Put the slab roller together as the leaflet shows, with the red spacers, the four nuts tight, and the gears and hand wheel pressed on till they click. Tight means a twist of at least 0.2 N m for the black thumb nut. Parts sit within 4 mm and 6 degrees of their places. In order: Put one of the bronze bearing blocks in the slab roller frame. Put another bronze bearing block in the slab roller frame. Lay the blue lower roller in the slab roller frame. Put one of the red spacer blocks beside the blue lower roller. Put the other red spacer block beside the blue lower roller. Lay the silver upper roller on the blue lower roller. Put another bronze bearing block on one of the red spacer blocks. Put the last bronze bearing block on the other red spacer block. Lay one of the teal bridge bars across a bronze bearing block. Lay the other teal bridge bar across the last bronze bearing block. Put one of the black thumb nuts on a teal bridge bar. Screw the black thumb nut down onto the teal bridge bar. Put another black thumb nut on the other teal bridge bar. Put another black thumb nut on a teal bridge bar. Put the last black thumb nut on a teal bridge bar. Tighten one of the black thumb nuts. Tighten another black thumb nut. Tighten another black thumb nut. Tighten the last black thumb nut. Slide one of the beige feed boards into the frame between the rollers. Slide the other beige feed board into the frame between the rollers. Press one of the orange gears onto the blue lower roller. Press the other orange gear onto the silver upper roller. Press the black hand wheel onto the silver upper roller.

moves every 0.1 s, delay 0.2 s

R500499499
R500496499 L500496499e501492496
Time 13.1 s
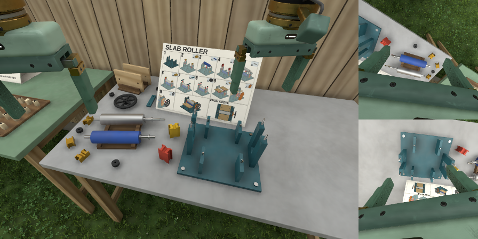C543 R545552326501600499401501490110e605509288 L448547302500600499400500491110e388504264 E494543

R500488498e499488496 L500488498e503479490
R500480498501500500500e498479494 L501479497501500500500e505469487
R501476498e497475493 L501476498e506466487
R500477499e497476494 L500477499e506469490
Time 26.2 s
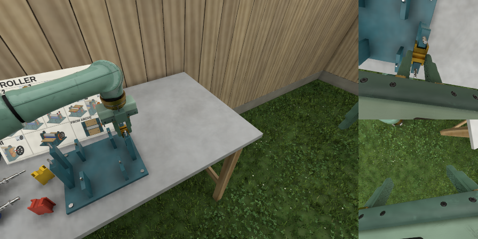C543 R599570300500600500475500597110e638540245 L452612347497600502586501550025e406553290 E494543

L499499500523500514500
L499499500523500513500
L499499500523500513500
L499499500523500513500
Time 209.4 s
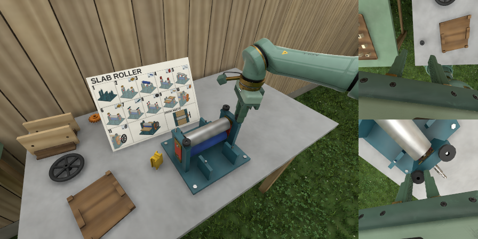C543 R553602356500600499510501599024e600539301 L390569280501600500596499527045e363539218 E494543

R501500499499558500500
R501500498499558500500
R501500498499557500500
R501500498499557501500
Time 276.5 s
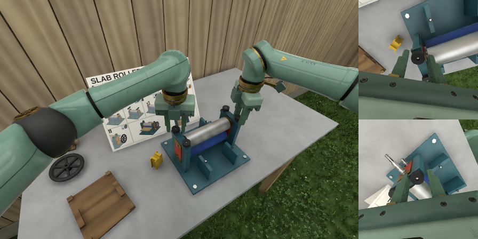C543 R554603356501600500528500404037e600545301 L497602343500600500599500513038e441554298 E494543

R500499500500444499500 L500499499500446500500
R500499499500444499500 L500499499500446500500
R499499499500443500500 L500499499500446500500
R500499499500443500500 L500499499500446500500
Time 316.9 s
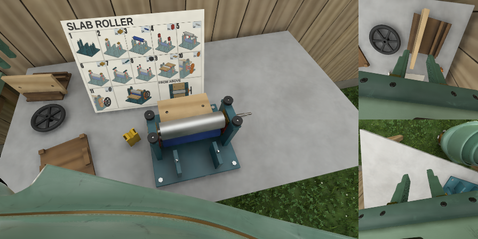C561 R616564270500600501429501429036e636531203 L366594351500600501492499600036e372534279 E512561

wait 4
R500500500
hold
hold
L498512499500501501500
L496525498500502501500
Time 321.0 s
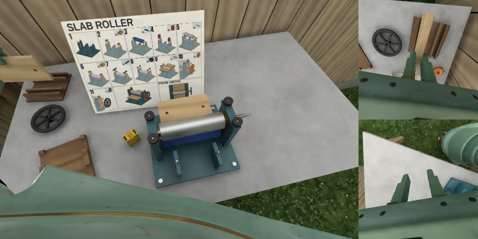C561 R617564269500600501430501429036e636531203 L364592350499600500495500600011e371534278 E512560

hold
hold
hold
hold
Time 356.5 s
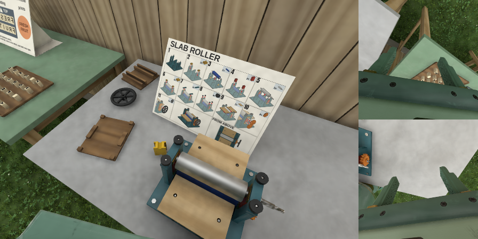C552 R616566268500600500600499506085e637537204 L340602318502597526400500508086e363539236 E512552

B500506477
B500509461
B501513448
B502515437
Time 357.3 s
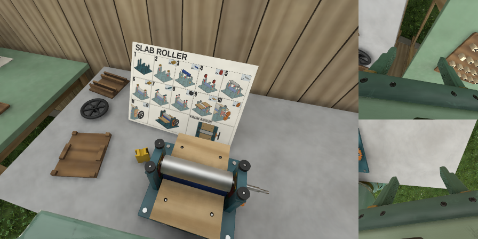C552 R616566268501600500600499506085e637537204 L340602318502597526400500508086e363539236 E512552

B502516436
B502513447
B501510460
B500506475
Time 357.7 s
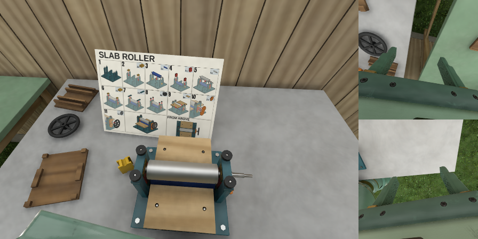C552 R616566268500600500600500506085e636537202 L340602318502597526400500508086e363539239 E512552

B500503488
B499502489
B497505477
B496508461
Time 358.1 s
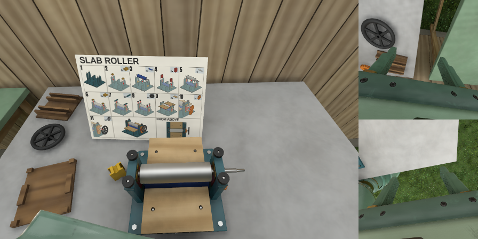C552 R616566268501600500600499506085e637537203 L340602318502597526400500508086e363539237 E512552

B495511448
B494514437
B494516430
B494517426
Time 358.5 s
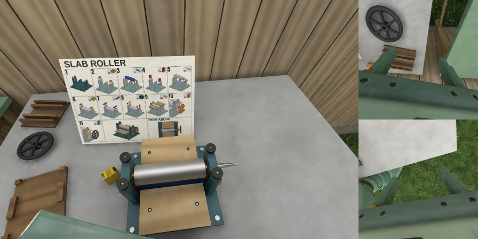C552 R616566268501600500600499506085e636537200 L340602318502597526400500508086e363539240 E512552

B493516425
R500500500 B493516428
B494514436
B495512446
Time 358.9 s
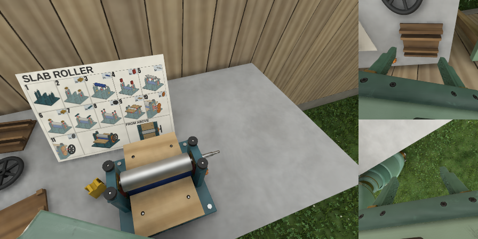C552 R616566268501600500600499506085e637537204 L340602318502597526400500508086e364539236 E512552

B496509459
B498506474
hold
hold
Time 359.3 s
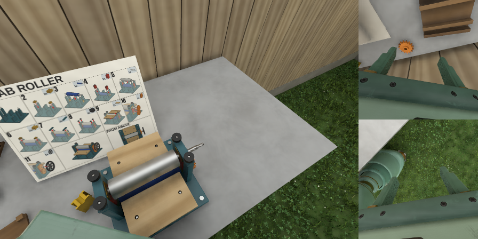C552 R616566268501600500600499506085e637537203 L340602318502597526400500508086e363539237 E512552

hold
hold
L500500499
L501503497
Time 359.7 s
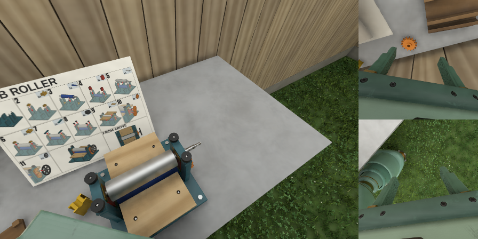C552 R616566268501600500600499506085e637537204 L340602318502597526400500508086e363539236 E512552

L503507497500499500500
L509512512
L515517529
L517522537
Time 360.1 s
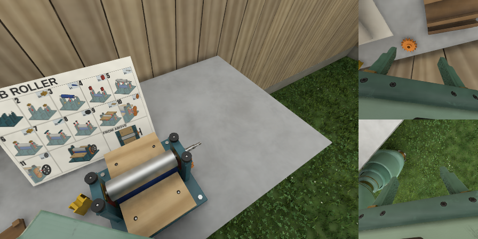C552 R616566268501600500600499506085e637537204 L340603317502597526400500507086e363539236 E512552

L515524534
L510522522
L505518511
L501511503
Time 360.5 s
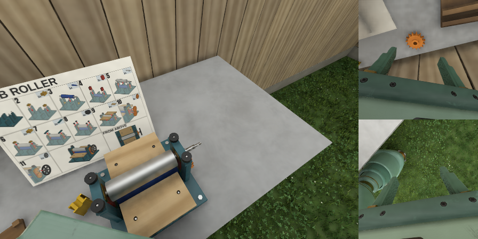C552 R616566268501600500600499506085e637537204 L347613331502597526400500507086e364540251 E512552

hold
hold
hold
L501513502
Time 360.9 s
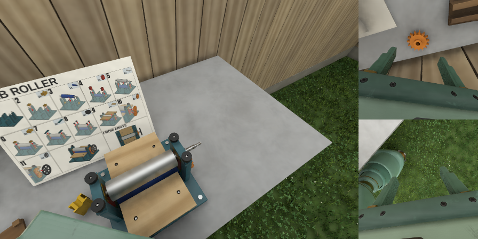C552 R616566268501600500600499506085e637537204 L348617333502597526400500507086e364540253 E512552

L502527505
L502536507
L501536508
L500531507
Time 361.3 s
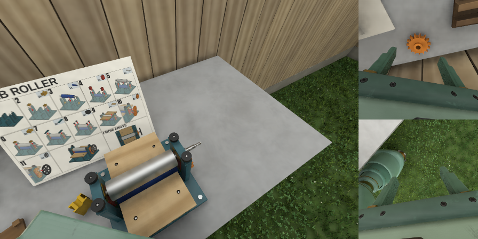C552 R616566268501600500600499506085e637537204 L348626335502597526400500507086e365541258 E512552

L500524505
L500514503
hold
hold
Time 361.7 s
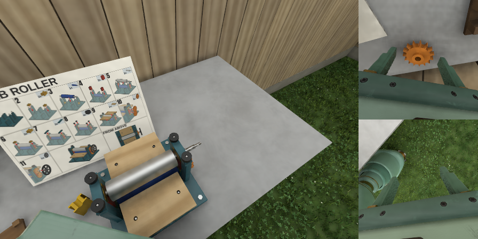C552 R616566268501600500600499506085e637537204 L348637337502597526400500507086e367543265 E512552

hold
L500499499500500501460
L500500499500500501460
L500500500500500500460
L500500500500500500490
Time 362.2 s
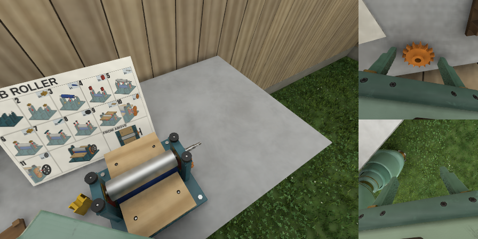C552 R616566268501600500600499506085e637537204 L348637337501597526400500507084e368543266 E512552

L500500500500500500490
L500499500500500500490
L500497500
L501487500
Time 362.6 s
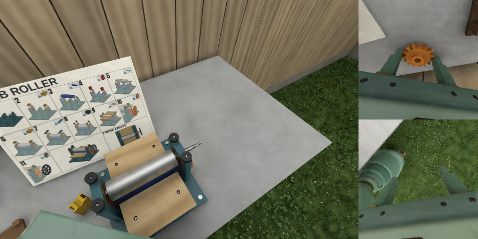C552 R616566268501600500600499506085e637537204 L348637337501597526400499507063e367543266 E512552

L500475499
L499462498
L497452498500500499500
L496443497
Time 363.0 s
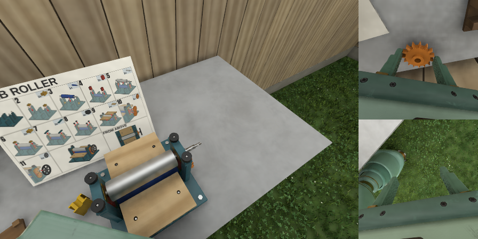C552 R616566268501600500600499506085e637537204 L348630337501597526400499507063e366541261 E512552

L496438497e496498479
L496435497e496499484
L498436498e498499491
L513442502e500497498
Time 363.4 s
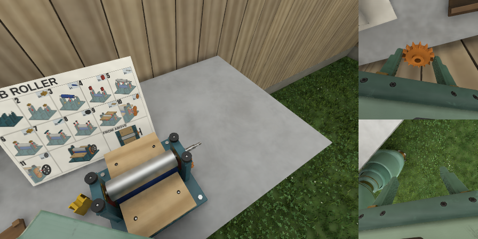C552 R616566268501600500600499506085e637537204 L347609336501596526400500507063e364539254 E512552

L530451507e501497505
L546460513e502497511
L555466515
L560469515500499500500
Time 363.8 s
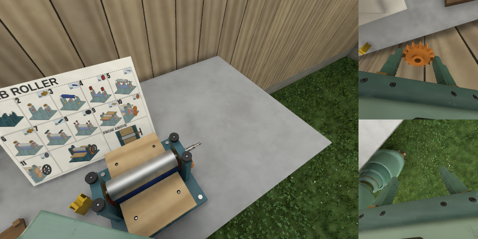C552 R616566268501600500600499506085e637537204 L354584338501596526400499506063e364539253 E512552

L561470514
L562472513499499500500
L563474512499498500500
L565476510499498500500
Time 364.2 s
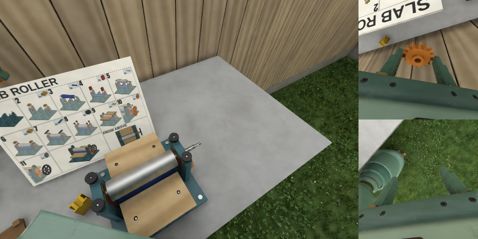C552 R616566268501600500600499506085e637537204 L378571344500596527400498505063e366536262 E512552

L565479508500499500500
L566483505500499501500
L566488503
L567494500499500500500e522486536
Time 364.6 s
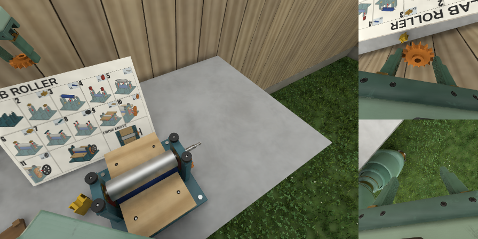C552 R616566268501600500600499506085e637537204 L404562348497596526400497502063e372533277 E512552

L567500497499501500500e524486534
L567506494500503500500
L566513492500504500500
L564518490499505499500
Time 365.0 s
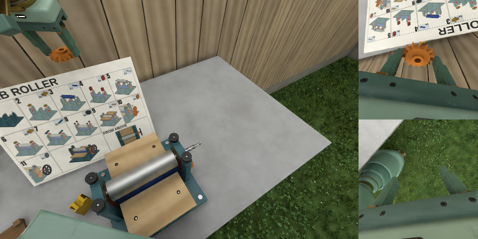C552 R616567268501600500600499506085e637537204 L428560348496597526400496502063e379529288 E512552

L563522488499506499500
L561526487500507499500
L560529485500508499500
L559531484499508498500
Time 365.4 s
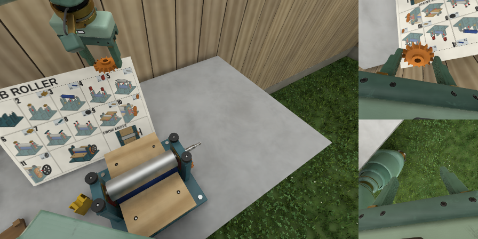C552 R616566268501600500600499506085e637537204 L458568344498597525401495509063e396527304 E512552

L558532484499508498500
L557534483500509498500
L556536482500509498500
L555537481500509498500
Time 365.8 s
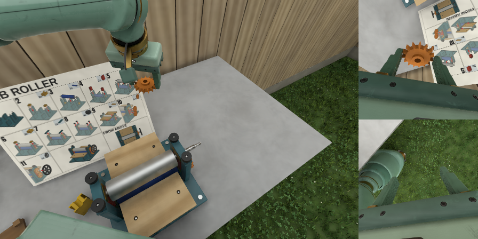C552 R616566268501600500600499506085e637537204 L479579338501597525402496519063e408530312 E512552

L554537481500509498500
L553538481501509498500e546533507
L552539480501509498500e546534503
L551540479500508498500e546533499
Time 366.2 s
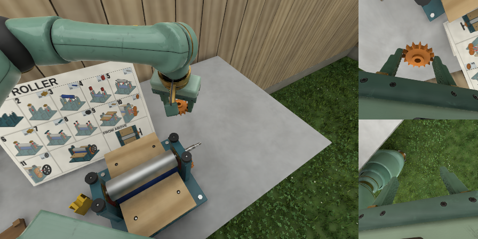C552 R616566268501600500600499506085e637537204 L505596330505597524405497533063e432542319 E512552

L551540479500508498500
L549542479501507498500
L547543479501506498500
L540542480501505498500
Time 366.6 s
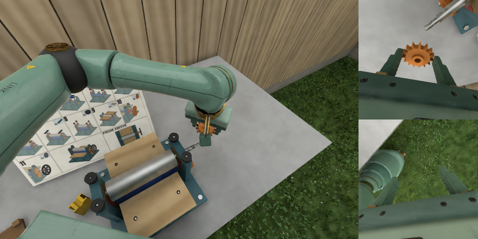C552 R616566268501600500600499506085e637537204 L524610322509597523409498542063e447551318 E512552

L532539484
L518531491500502499500
L507521497
L500511500
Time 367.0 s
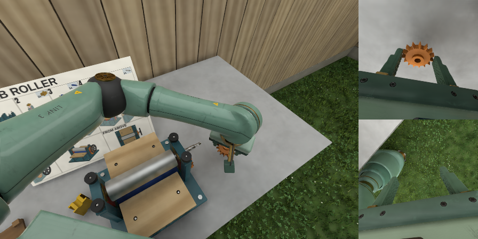C552 R616566268501600500600499506085e637537204 L541627314512596524412499547063e464564312 E512552

hold
L499501500
hold
hold
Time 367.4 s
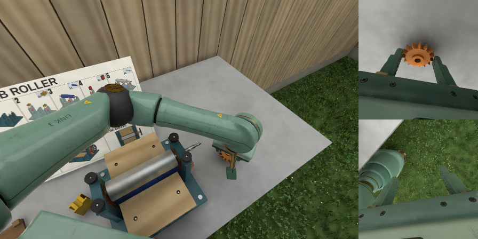C552 R616566268501600500600499506085e637537204 L543633314513596523412500548063e465567310 E512552

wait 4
L499500499
L499502499
L499504500
L500504500
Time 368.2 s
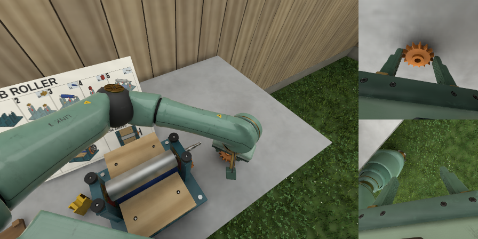C552 R616566268500600500600499506085e637537204 L542633313513596523412500548063e465568310 E512552

L500504500
L500504500
L500504500
L500503500
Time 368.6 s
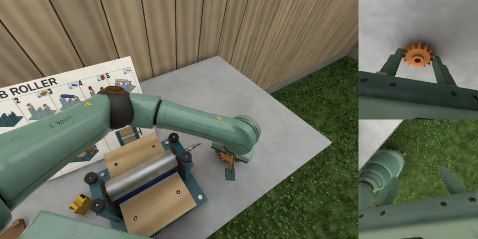C552 R616566268500600500600499506085e637537204 L542635313513596523413500548063e465569309 E512552

L500503499
L500504499
L500499500
L500499499
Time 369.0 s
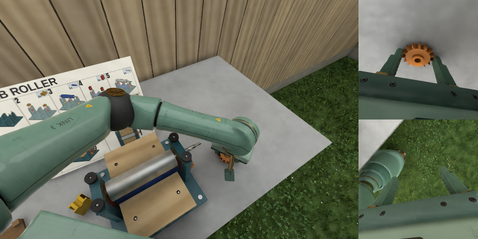C552 R616566268501600500600499506085e637537204 L542637314512596524412499548063e466570309 E512552

hold
hold
hold
hold
